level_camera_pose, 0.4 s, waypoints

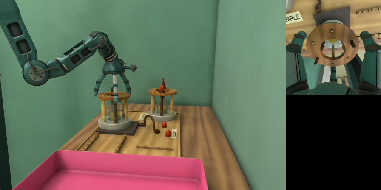R -124 229 1089, -1 100 0, -74 -1 -68, 148, tips 0 -84 152, 73 42 153, -73 42 152. Base. Camera 387, 0 21 98, 100 -1 0
R469557522499600500426499432148t500500500i500500500m500500500 B500500500

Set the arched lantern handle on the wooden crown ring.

R469553522t500502500i498499500
